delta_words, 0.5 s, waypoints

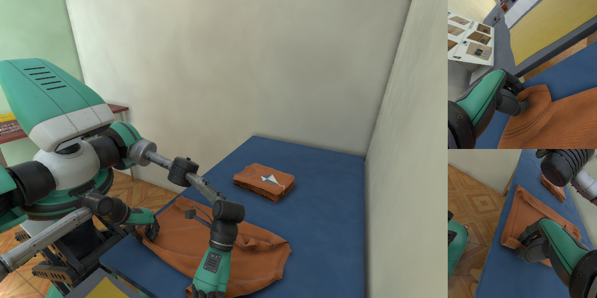R -260 569 569, 1 100 1, 69 -1 72, 10, tips 15 35 125, 21 60 126, 4 60 125, -12 59 122, -28 60 109. L -39 569 364, 1 100 0, 40 -1 92, 12, tips 15 -31 124, 21 -60 125, 4 -56 126, -12 -58 122, -28 -59 109. Base. Camera 585, 0 41 91, 100 -1 0

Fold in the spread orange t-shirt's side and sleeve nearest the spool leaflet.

R right 3 down 1 away 2 tipaway 0 close 10t500511499i500488500m500490500r500488500l500490500 L right 2 down 2 away 3 tipaway 0 close 12t500491500i500510500m500509499r500510500l500509500 B500500500
